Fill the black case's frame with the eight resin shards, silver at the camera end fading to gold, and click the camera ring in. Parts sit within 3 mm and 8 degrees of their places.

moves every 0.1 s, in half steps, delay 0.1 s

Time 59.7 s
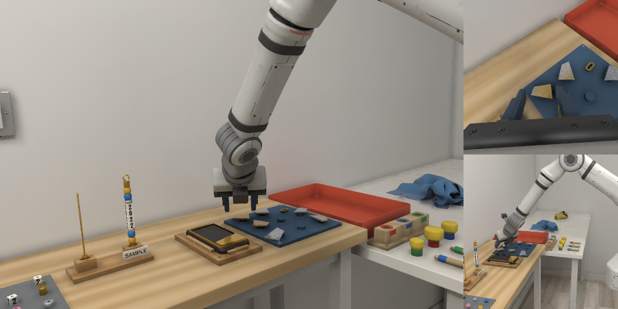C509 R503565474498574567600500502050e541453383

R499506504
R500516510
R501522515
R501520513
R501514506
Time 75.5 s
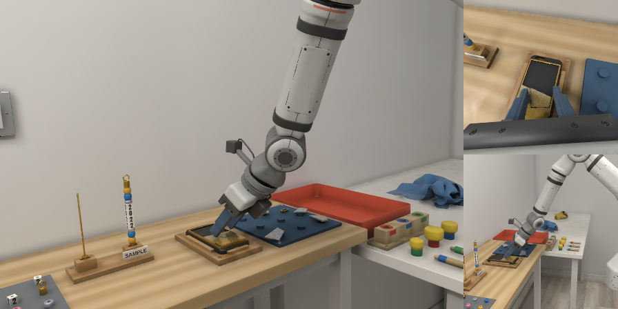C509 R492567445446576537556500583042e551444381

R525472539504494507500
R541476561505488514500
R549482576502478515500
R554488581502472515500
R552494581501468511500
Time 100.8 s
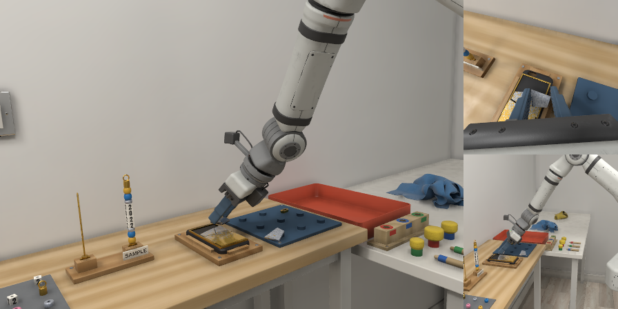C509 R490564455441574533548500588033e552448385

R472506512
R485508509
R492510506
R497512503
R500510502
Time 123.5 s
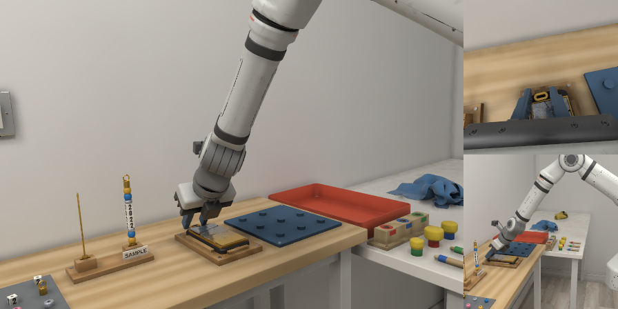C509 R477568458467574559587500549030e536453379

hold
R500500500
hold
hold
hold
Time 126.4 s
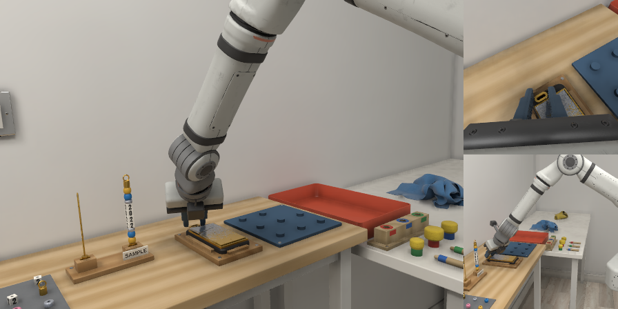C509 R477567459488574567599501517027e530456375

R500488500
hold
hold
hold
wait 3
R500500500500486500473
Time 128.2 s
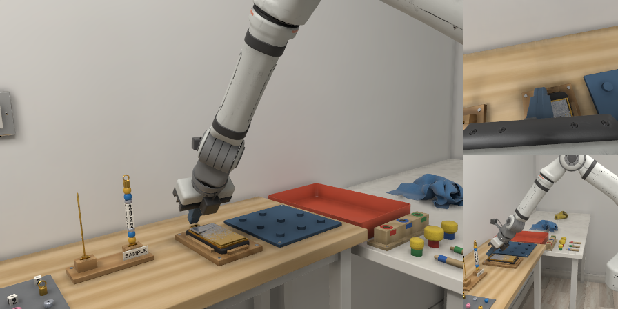C509 R476566459467574558587500549000e536452378

hold
hold
R500502500
R500506500
R500510500
R500510500
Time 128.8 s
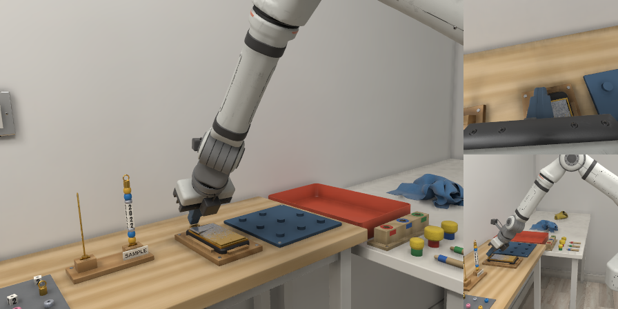C509 R476566459467574559587500549000e536453378

R500510500
R500512500
R500516500
R500520500
hold
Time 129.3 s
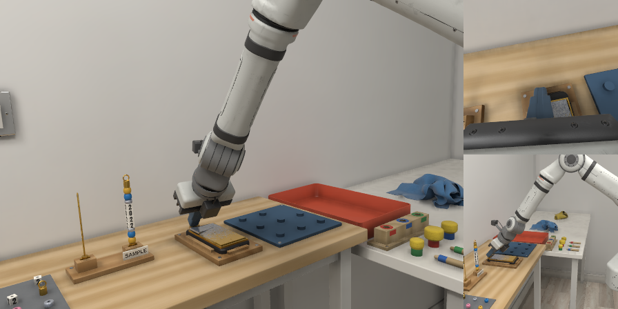C509 R476567459466573560587500549000e535454379

hold
R500518500
hold
R500518500497500497500
hold
hold
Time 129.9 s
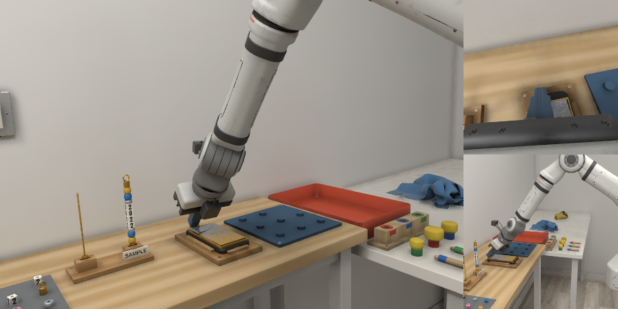C509 R476568459466573560587500549000e535454379

hold
R500506500
R503494497498500500540
R512482484498500500540
R525470467499500498540
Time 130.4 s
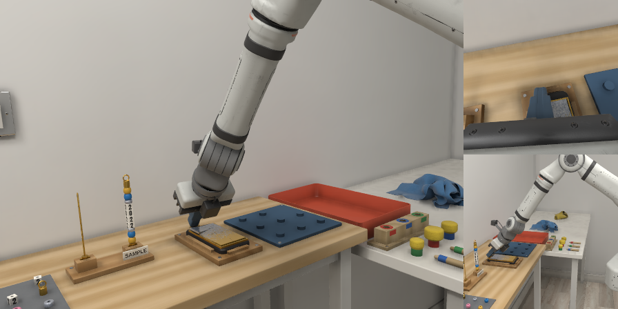C509 R476567458467574559587500549000e536453379

R540464446499500498540
R550468432499500498540
R558472424499502498540
R561474420499502498540
R561476420496500499540
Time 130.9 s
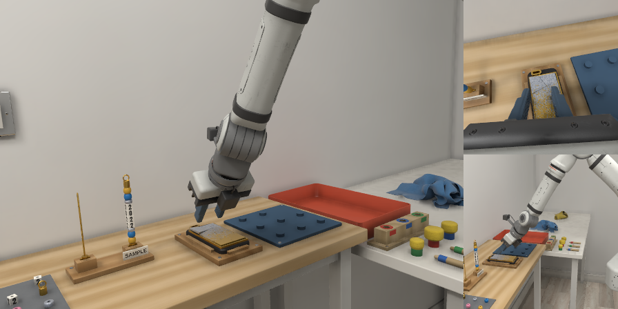C509 R487559443468575558587499549040e541441370

R558480424496500499540
R548482438496500499535
R535488451
R522492470
R512496484
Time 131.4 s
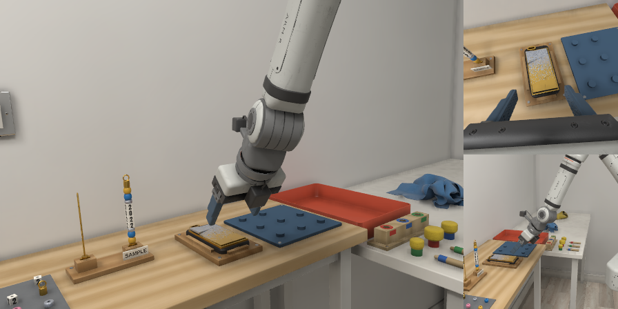C509 R499555428468576557587500549085e549430361

R503496495
R500498498
hold
hold
R493500519502500500460
R486502542501504502460
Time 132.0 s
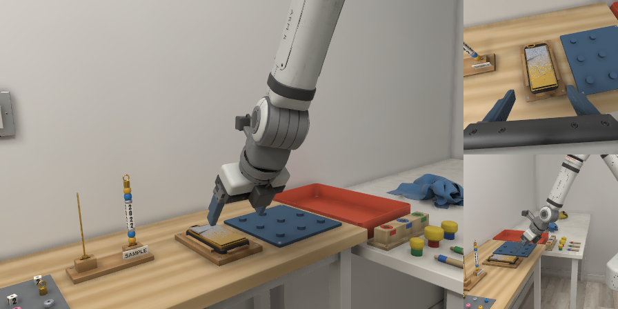C509 R500554426469576557587500549088e550429359

R476510564502506500460
R473522576500508500460
R470530579500508500460
R471536577500508500460
R477534560500506500460
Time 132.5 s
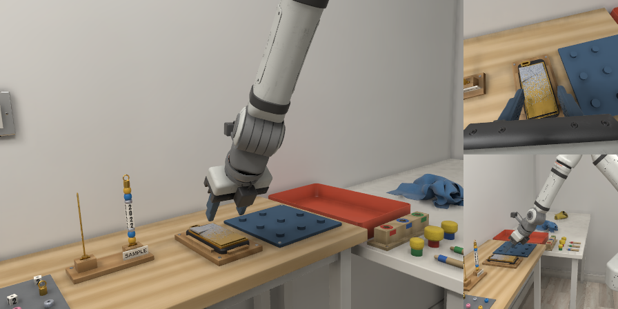C509 R494559443472576559590500544052e546436368

R483528543498504500460
R492518525500502500462
R495510513
R499506504
hold
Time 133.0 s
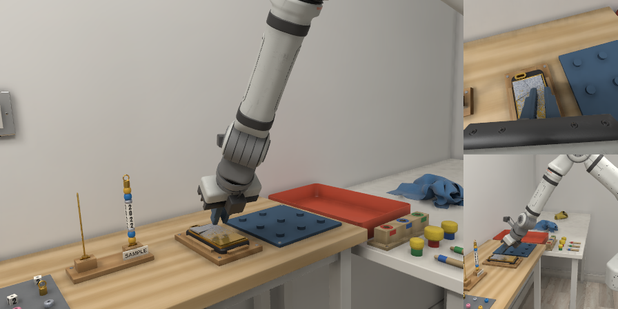C509 R491564452473576559591500541007e542444375

hold
hold
R498508500
R498516500
R500518500
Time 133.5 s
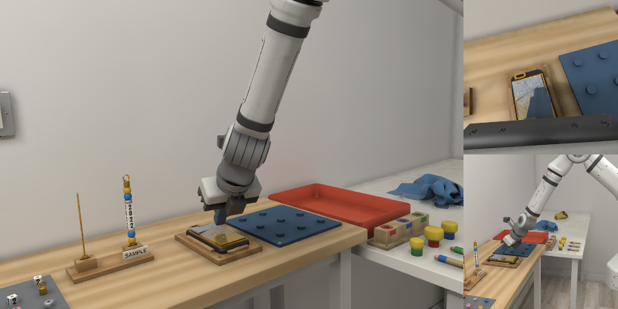C509 R491566452473576559591500541000e541445375

R500512500
hold
hold
hold
R502502499
hold
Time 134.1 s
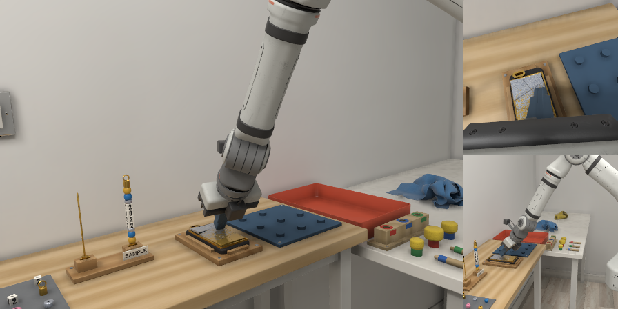C509 R491567452473576559591500541000e540447376

R503502497
hold
hold
R500502498498500500500
hold
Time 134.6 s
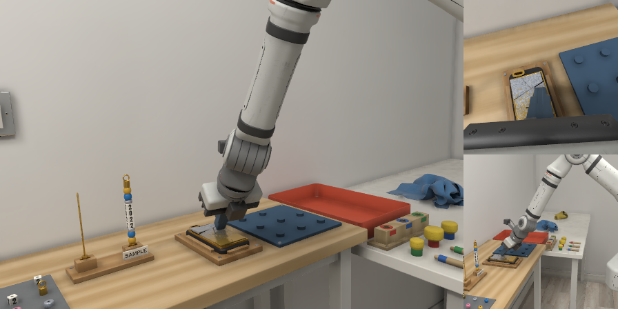C509 R491567451473576560591500541000e541446376

hold
R500494500
R498486500
R489480501
R477482503502500500500
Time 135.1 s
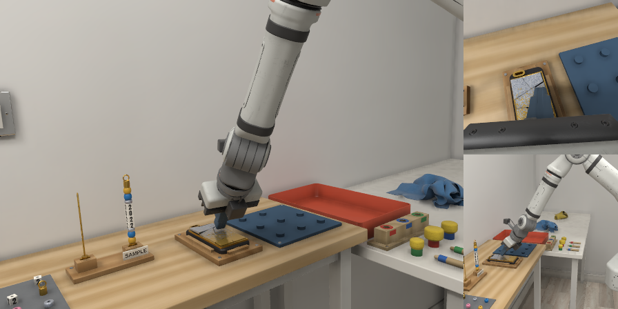C509 R491566451473576559591500541000e541446376

R466488506
R459492506500500500500
R464496505
R470498503
R483502502
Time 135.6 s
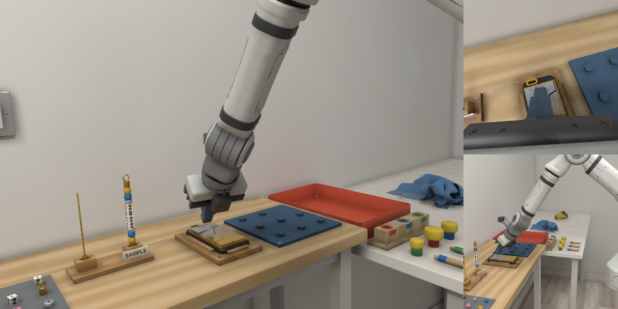C509 R483564452473576559591500541000e538447374

R489502501
hold
hold
hold
R500508502
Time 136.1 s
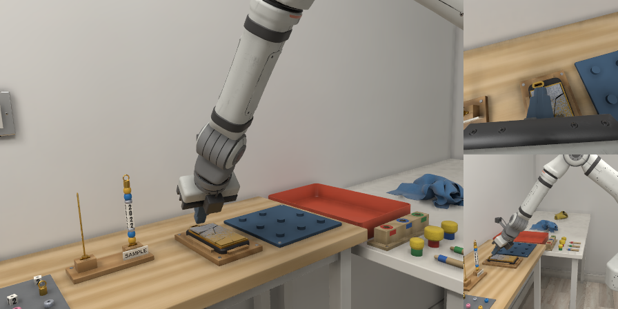C509 R480564453473576559591500541000e537448374

R500516502
R500518500
R500510500
R500506498
R500502500
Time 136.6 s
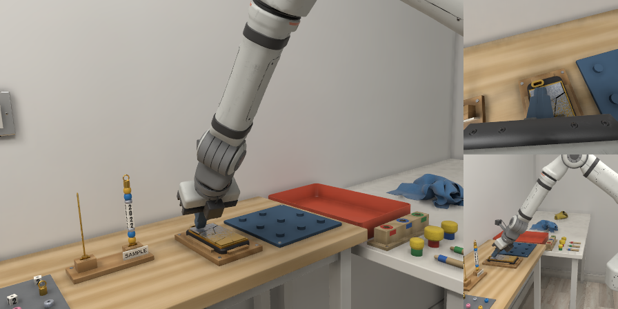C509 R480567453473576559591500541000e536450375

R502502500
R504502501
hold
R504502501
hold
